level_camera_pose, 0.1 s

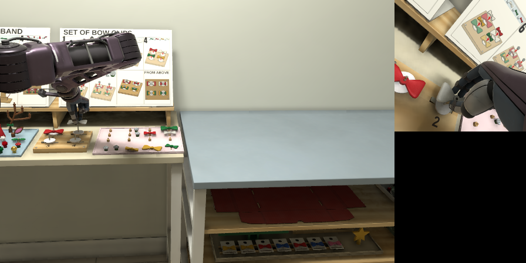R -407 508 1302, 5 100 3, 4 -3 100, 10, tips 13 26 104, 20 48 105, 6 50 105, -8 34 53, -18 33 48. Base. Camera 578, 1 38 92, 100 -3 0
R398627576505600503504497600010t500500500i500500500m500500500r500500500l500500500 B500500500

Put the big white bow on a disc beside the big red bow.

R398629575505600502504497600000t500503500i499498500m500498499
